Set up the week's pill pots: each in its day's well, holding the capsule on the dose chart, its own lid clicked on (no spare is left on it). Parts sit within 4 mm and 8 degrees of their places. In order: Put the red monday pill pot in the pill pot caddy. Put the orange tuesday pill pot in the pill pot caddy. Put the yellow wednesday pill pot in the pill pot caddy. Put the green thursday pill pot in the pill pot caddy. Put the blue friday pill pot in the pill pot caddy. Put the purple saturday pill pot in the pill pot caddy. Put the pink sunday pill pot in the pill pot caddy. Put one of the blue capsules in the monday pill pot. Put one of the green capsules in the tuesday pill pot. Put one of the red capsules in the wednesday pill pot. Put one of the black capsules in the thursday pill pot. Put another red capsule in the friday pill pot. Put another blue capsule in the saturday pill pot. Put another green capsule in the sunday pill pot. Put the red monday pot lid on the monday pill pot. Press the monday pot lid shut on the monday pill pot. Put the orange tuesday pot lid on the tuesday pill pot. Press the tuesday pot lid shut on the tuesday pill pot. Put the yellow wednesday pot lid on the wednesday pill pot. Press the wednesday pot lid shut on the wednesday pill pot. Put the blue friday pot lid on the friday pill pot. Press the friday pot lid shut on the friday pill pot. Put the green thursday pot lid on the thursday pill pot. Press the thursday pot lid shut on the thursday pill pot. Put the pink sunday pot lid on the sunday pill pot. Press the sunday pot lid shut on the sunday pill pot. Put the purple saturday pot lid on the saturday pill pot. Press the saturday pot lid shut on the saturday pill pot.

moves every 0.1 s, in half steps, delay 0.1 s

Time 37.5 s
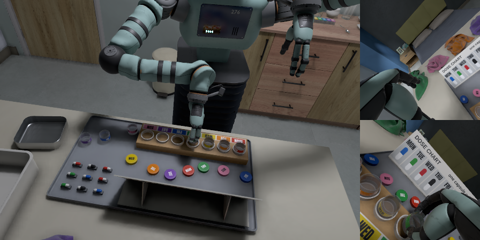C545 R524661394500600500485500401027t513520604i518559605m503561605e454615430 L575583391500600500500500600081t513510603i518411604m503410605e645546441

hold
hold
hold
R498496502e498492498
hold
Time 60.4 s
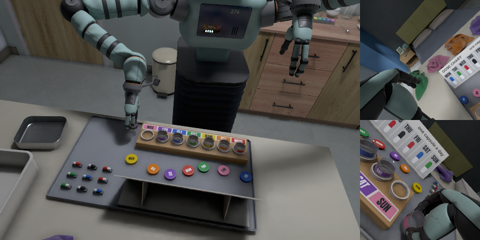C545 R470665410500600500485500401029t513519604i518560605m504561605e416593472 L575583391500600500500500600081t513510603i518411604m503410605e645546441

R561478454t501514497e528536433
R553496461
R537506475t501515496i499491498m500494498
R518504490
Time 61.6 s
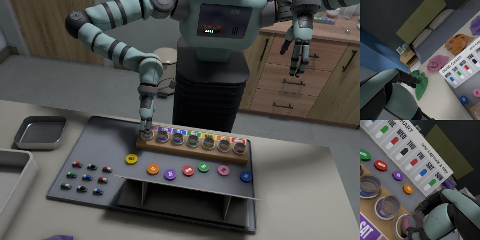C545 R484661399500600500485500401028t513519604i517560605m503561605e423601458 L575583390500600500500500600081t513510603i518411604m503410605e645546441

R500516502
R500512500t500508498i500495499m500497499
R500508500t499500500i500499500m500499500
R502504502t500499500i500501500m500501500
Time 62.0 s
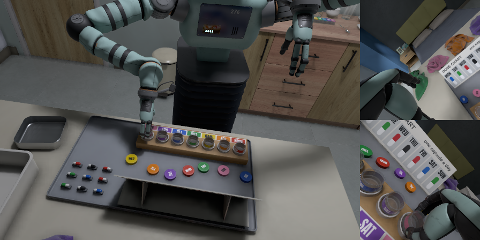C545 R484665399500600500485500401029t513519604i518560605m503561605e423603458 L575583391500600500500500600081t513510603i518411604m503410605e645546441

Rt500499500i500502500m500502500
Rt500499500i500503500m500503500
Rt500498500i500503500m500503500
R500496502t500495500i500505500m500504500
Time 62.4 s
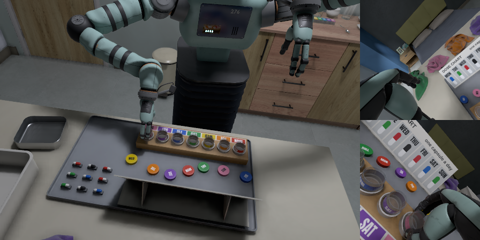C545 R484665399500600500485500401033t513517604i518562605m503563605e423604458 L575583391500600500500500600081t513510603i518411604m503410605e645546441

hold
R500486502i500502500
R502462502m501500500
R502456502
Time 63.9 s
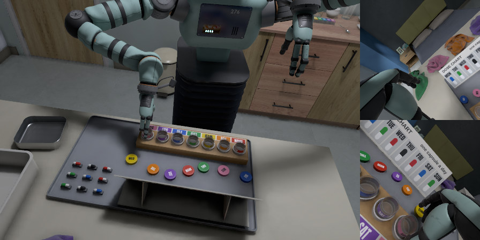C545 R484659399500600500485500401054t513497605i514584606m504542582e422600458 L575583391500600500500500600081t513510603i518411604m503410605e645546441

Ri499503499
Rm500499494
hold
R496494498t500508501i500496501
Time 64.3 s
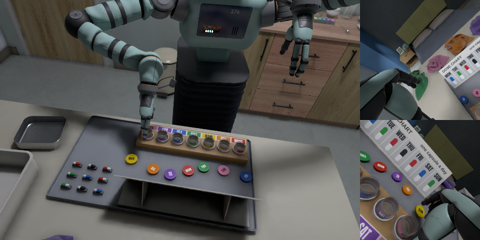C545 R484659399500600500485500401060t512490603i513589604m505536564e422600458 L575583391500600500500500600081t513510603i518411604m503410605e645546441

R486490488t500514501i500490501
R469488473t500514501i500489501
R451490453t500511500i500487500
R438494442t500512500i500488500
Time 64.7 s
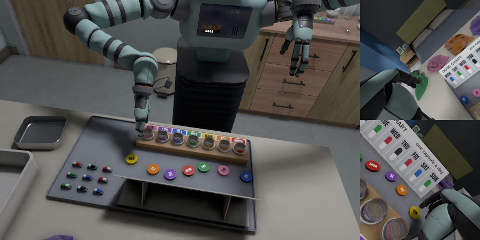C545 R479658394500600500485500401041t513504605i513578605m505537563e421598459 L575583391500600500500500600081t513510603i518411604m503410605e645546441

R432496438t500513500i500488500
R430498436t500512500i500488500
R430500436t500509500i500488500
R430500436t500498500i500498500
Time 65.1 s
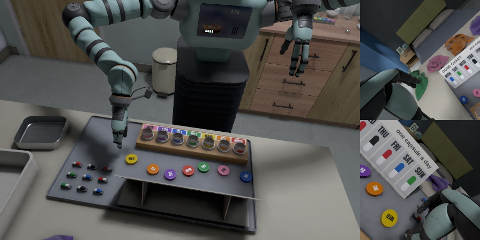C545 R463658380500600500485500401019t513517605i513563605m505537563e421595460 L575583391500600500500500600081t513510603i518411604m503410605e645546441

R430502436t500504499i500493499m500500499
R432506438t500503500i500497500
R434508440t500505499i500495499
R445512449t500501500i499500500m500500501
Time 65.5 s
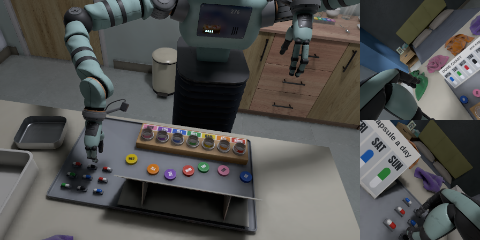C545 R447659365501600500485500401013t513521605i513557605m505536562e423597456 L575583391500600500500500600081t513510603i518411604m503410605e645546441

R465518467500498502500t500503499i500497499
R484516484t501508498i501492498m500500498
R494506496t500501500i500499500m500501500
Rt500505499i500496499m500500499
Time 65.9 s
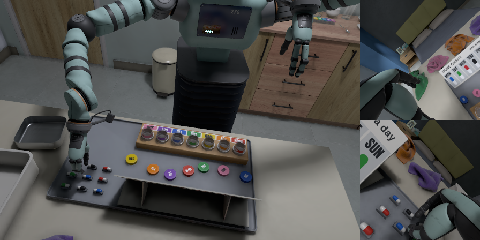C545 R440663358500600501486501401005t513526603i513551604m505536561e426601452 L575583390500600500500500600081t513510603i518411604m503410605e645546441

Rt499496501i499505501m500500501
hold
R502508502
R502528504500496500500i500502501e506512494
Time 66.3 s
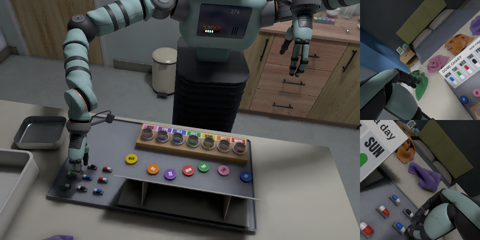C545 R440664358500600500486500401009t512524604i513555605m505536562e426601452 L575583391500600500500500600081t513510603i518411604m503410605e645546441

R502540504t500502501i500498501e508518494
R502538504498498500500t501504500i501497500e510522494
R502530504t500502500i500498500
R500518502500500500500t500505500i500494500
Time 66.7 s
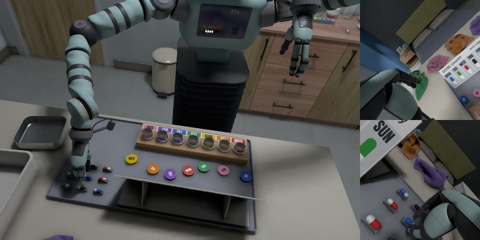C545 R440672359500600500488500401007t513525605i513554605m505536562e427604451 L575583390500600500500500600081t513510603i518411604m503410605e645546441

R502508502i500495500
Rt500505500i500494500
Rt500505500i501494500
Rt500501499i500498499
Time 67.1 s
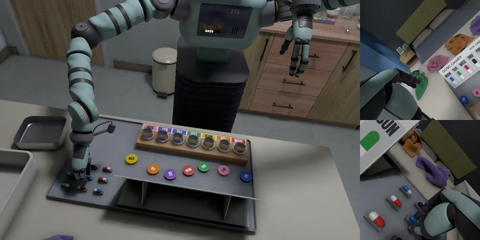C545 R440675359500600500488500401001t513529605i513549606m505536562e428606450 L575583391500600500500500600081t513510603i518411604m503410605e645546441

Rt501504498i501495498m500500499
Rm500500498
Rt501506499i501495499m500500497
Rt500506499
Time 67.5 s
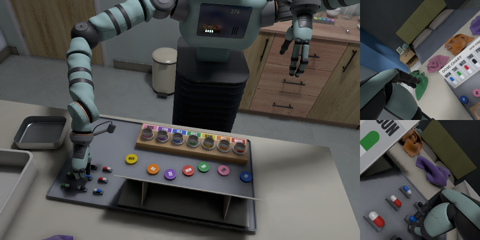C545 R440675359500600500488500401000t513529604i514548605m505537561e428606451 L575583391500600500500500600081t513510603i518411604m503410605e645546441

hold
R502488502m500500498
R502470502
R512450506
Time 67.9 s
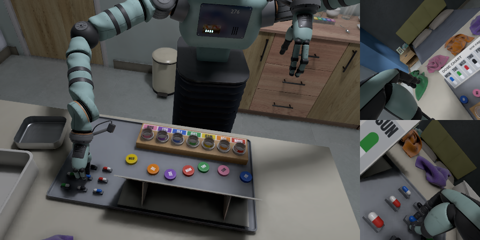C545 R440673359500600500488500401000t512530605i514548606m505537558e428606451 L575583391500600500500500600081t513510603i518411604m503410605e645546441

R532434509
R554434515
R577448520
R593466523
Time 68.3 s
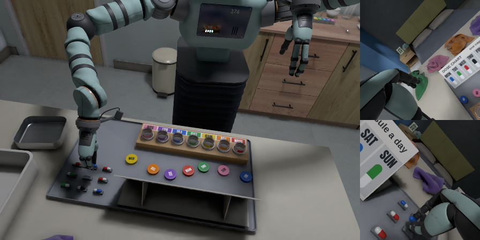C545 R449661361500600500488500401000t512530605i514548606m505537558e426600452 L575583391500600500500500600081t513510603i518411604m503410605e645546441

R601482525
R605492525
R605498525
R605498525500502500500
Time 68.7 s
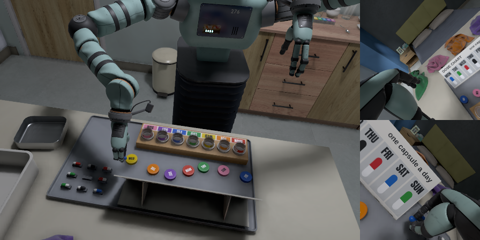C545 R471658366500600500488500401000t512530605i514548606m505537558e428600449 L575583391500600500500500600081t513510603i518411604m503410605e645546441

R605496525e537514459
R603496525
R603496527
R603496527
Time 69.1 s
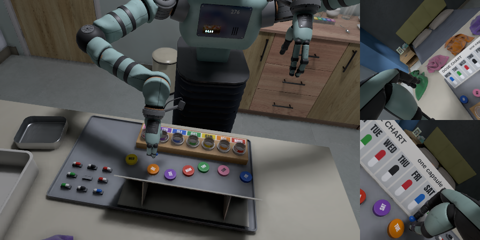C545 R494658371499600500487500401000t512530605i514548606m505537558e436604440 L575583391500600500500500600081t513510603i518411604m503410605e645546441

R603498525502502498500
R605498525
R605498527
R603496527
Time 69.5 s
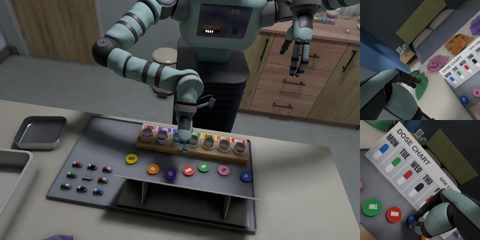C545 R517658377500600501486501401000t512530605i514548606m505537558e449609431 L575583391500600500500500600081t513510603i518411604m503410605e645546441

R603496525498500500500t502505499
R603498525e589506470
R601496527
R601498527
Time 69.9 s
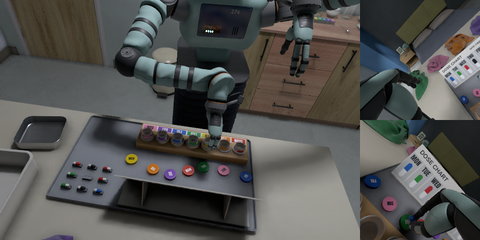C545 R540658382500600500486500401000t513530605i514548606m505537558e468611423 L575583391500600500500500600081t513510603i518411604m503410605e645546441

R599502525500502500500
R587504522
R560508516
R532508511
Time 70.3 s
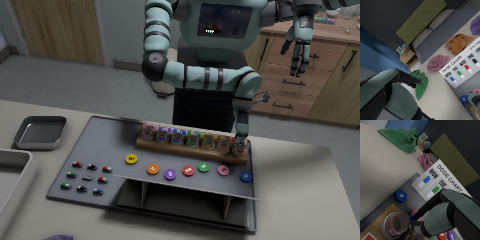C545 R561659387499600500485500401000t514530605i514548606m505537558e489613421 L575583391500600500500500600081t513510603i518411604m503410605e645546441

R512502508
hold
hold
hold
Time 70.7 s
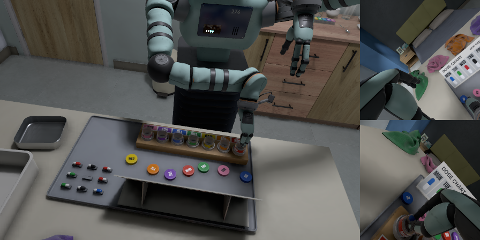C545 R564660388500600500485500401000t514530605i514548606m505537558e493614421 L575583391500600500500500600081t513510603i518411604m503410605e645546441

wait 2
R496496502
R494496502
R496498502
hold
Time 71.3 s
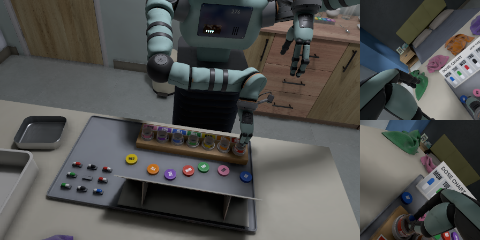C545 R563660388500600500485500401000t514530605i514548606m505537558e492614421 L575583391500600500500500600081t513510603i518411604m503410605e645546441

Rt500505499i501494498
Rt500504499i501495499
Rt500502500i500498500
Rt501500500i499501500
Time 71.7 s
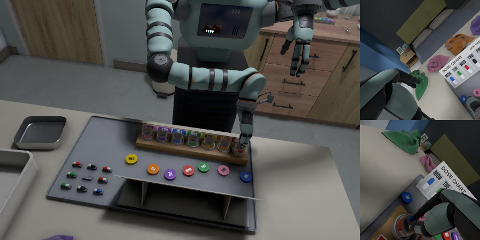C545 R563660388500600500485500401000t513530605i514548606m505537558e492614421 L575583391500600500500500600081t513510603i518411604m503410605e645546441

Rt500499500i499501500
Rt500498499i500502499
Rt500497500i500503500
Rt500496500i500505500m500500501
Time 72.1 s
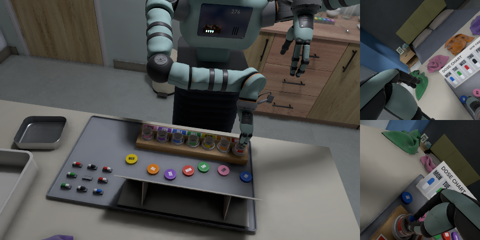C545 R563660388500600500485500401002t513528605i513549606m505537558e492614421 L575583391500600500500500600081t513510603i518411604m503410605e645546441

Rt500497500m500500502
Rt500499499i500502499
Rm500500502
Rt499500500m500500502
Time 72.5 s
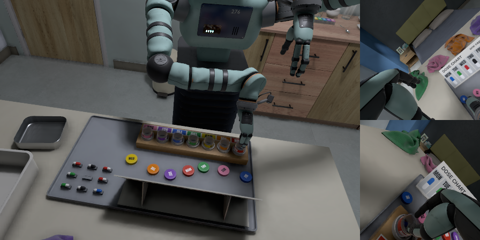C545 R563660388500600500485500401008t513525605i513554606m505537559e492614421 L575583391500600500500500600081t513510603i518411604m503410605e645546441

Rm500500502
Ri499500500m500500502
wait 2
R492482500
R478470499t500497500i500503500
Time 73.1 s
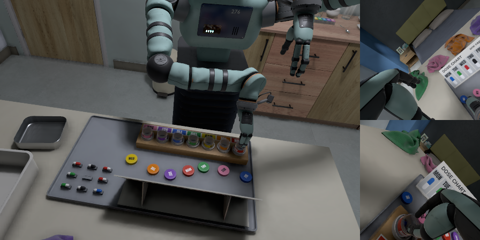C545 R563660388500600500485500401008t512525605i513554605m505537562e492614421 L575583391500600500500500600081t513510603i518411604m503410605e645546441

R446472491
R416478484t500498500i500502500
R399488483
R393498481e402492515
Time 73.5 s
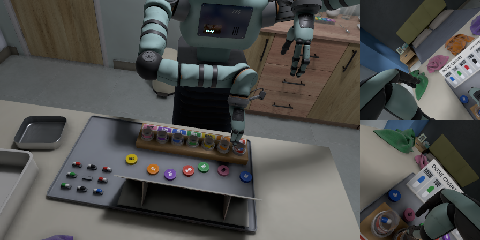C545 R552655385500600500485500401011t512522605i513556605m505537562e481611421 L575583391500600500500500600081t513510603i518411604m503410605e645546441

R391502479e405490523
R393502481
R393502481
R393502481
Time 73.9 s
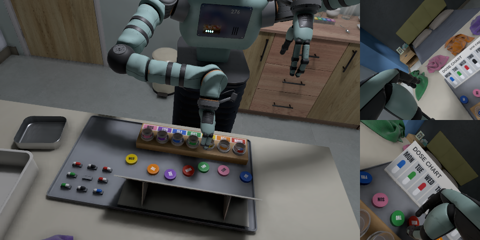C545 R528656380500600500485500401011t512522605i513556605m505537562e460610426 L575583390500600500500500600081t513510603i518411604m503410605e645546441

R395502481500500500500
R395502479
R393502479
R393502481
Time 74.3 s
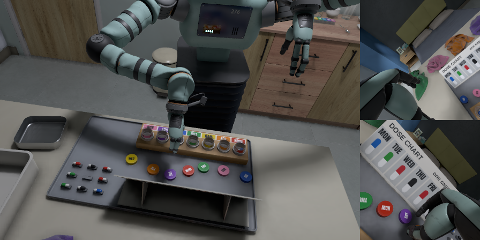C545 R505657375500600500485500401011t512522605i513556605m505537562e442607436 L575583391500600500500500600081t513510603i518411604m503410605e645546441

R395502481
R395502481
R395502481e465476535
R395502481
